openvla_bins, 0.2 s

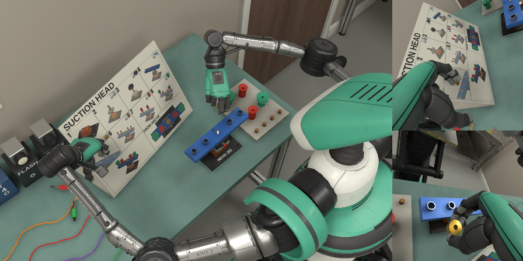R 82 -82 1399, 1 57 82, 13 81 -57, 23, tips 15 25 124, 24 63 125, 6 63 125, -10 43 56, -22 42 51. L -274 98 1199, 0 56 83, -29 80 -53, 65, tips 15 -7 125, 24 -87 126, 7 -87 125, -10 -41 66, -21 -39 59. Base. Camera 2099, -1 -56 -83

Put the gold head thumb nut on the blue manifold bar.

127 148 106 128 103 90 21 128 128 128 128 128 128 128 128 128 128 128 128 128 128 128 128 128 128 128 128 128 173 128 128 128 128 128 128 128 128 128 128 128 128 128 128 128 128 128 128
